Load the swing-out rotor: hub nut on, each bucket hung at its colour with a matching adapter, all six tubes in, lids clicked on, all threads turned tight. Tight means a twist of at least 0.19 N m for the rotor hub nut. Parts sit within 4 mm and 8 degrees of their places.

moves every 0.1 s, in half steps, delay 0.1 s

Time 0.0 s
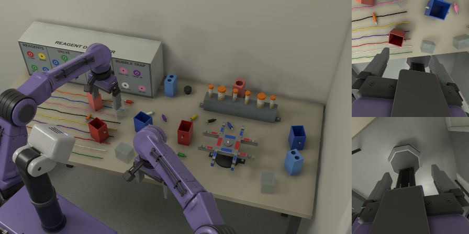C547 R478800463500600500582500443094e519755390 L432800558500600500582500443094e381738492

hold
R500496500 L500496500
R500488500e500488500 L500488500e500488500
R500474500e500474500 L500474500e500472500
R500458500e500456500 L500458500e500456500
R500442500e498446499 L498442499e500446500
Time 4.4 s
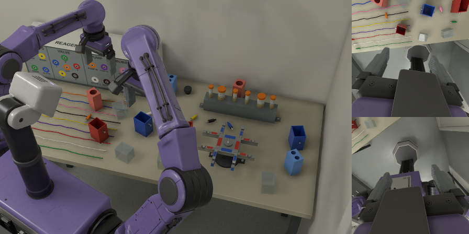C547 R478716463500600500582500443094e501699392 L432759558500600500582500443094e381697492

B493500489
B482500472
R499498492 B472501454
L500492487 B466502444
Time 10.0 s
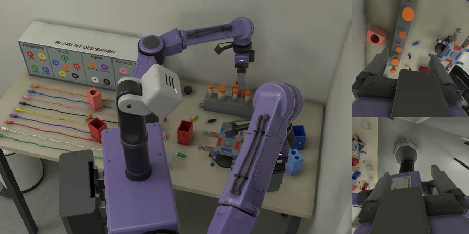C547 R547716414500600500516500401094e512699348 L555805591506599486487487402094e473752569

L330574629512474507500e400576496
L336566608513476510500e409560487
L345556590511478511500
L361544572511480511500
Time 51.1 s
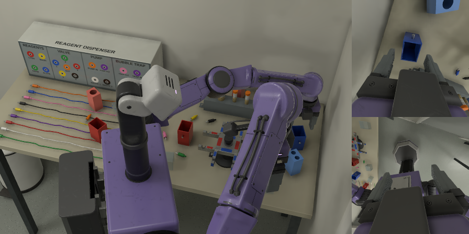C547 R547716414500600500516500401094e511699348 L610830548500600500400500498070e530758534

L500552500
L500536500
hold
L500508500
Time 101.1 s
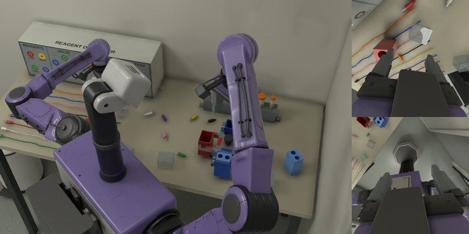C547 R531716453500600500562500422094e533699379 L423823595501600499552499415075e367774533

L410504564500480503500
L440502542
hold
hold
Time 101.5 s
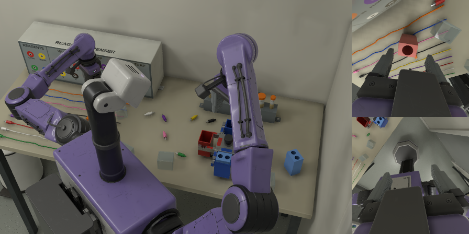C547 R531716454500600500562500422094e533699379 L410824604500600499561499420075e367775533

hold
hold
hold
L502522501
L502542501
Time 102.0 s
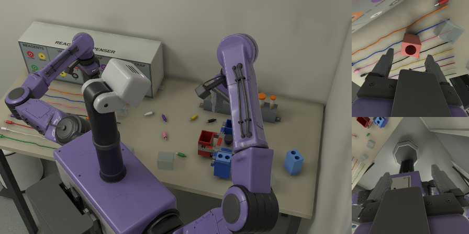C547 R531716453500600500562500422094e533699379 L409824605500600500561500421075e367775533

L502558501
L502558501
L500542500
hold
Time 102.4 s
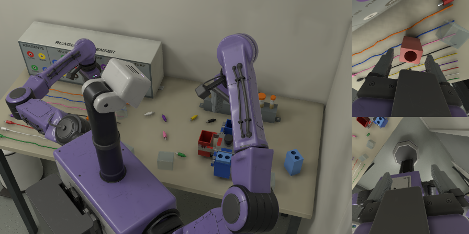C547 R531716454500600500562500422094e533699379 L410833605500600499561500421075e367775533

hold
hold
hold
L500500500501498498465
hold
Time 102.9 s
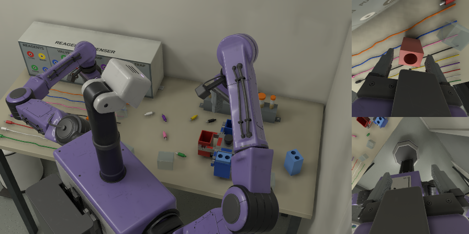C547 R531716453500600500562500422094e533699379 L409834605500600500561500421075e367775533

hold
L501500498500500500500
hold
hold
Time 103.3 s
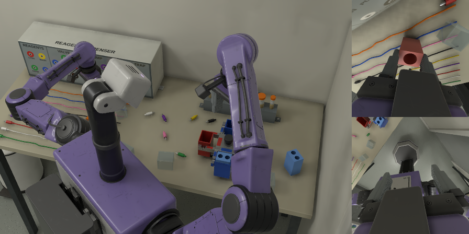C547 R531716453500600500562500422094e533699379 L409834605500600500562500421050e367776533

hold
L500470500
L503436500
L510400497500502500500
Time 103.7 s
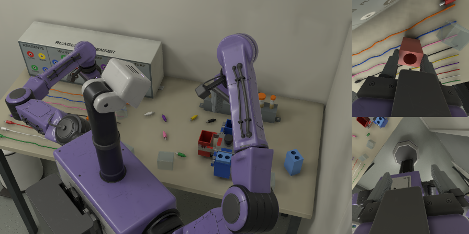C547 R531716454500600500562500422094e533699379 L410832605500600500562500421050e367775533

L523382487500506500500
L553398468502514501500
L587424446500522500500
L614454431499528502500
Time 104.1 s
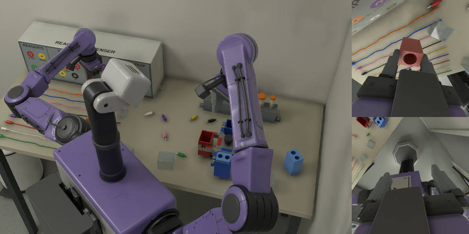C547 R531716453500600500562500422094e533699379 L416815602500600501557500418050e367772534

L630472424499532502500
L635482420499532502500
L639484418500534500500
L638486417498534499500
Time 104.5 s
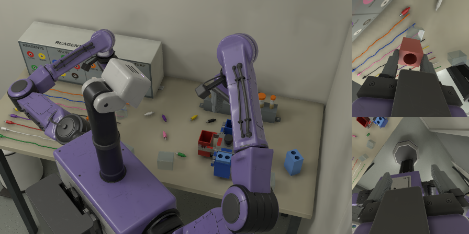C547 R531716454500600500562500422094e533699379 L433811592499600500545501411050e369770537

L639486415498534499500
L638486417498534499500
L639486415498534499500
L638486417498534499500
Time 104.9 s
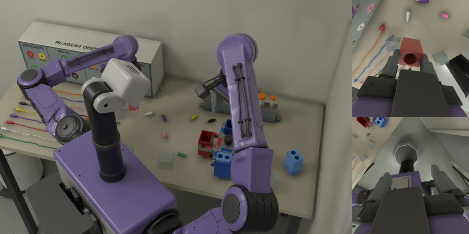C547 R531716453500600500562500422094e533699379 L454809579500600500528500404050e377764544

L638486417500534500500
L638486417500534500500
L639486415501534498500
L640486417500534497500
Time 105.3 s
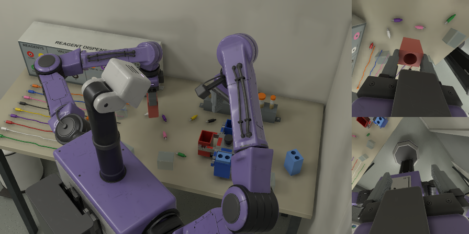C547 R531716454500600500562500422094e533699379 L478807565499600500508500400050e395753554

L640486417500534497500
L639486418498534499500
L638486417498534499500
L638486417500534500500e642466496
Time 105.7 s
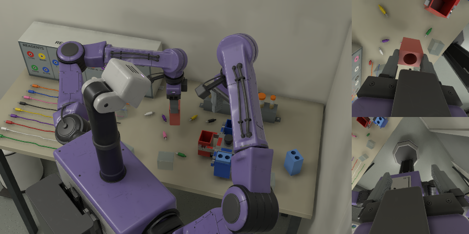C547 R531716454500600500562500422094e533699379 L499805553499600500490500400050e416745557

L636488418501534498500e639476487
L619496428500530497500e625488483
L597504441500524497500e600496482
L562506462
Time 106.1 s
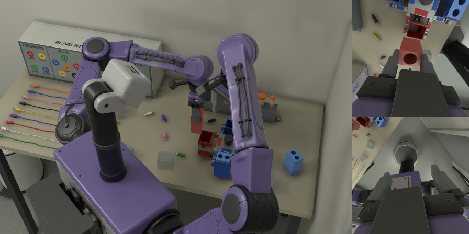C547 R532716453500600500562500422094e533699379 L518804541499600500474500403050e436742555

L533506480
hold
hold
hold
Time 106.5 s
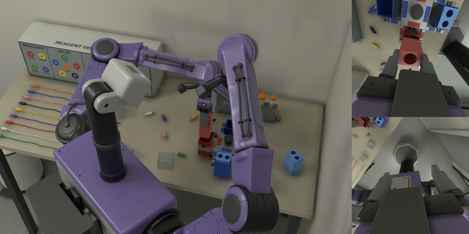C547 R531716453500600500562500422094e533699379 L522805539500600500471500404050e440742554

hold
L501510498
L501520498
L501526498
L500526500500498500500
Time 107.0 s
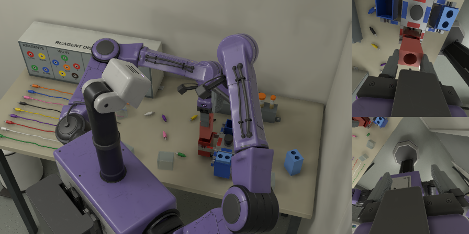C547 R531716453500600500562500422094e533699379 L522806539500600500471500404050e440743554

L500524500
L500522500
hold
hold
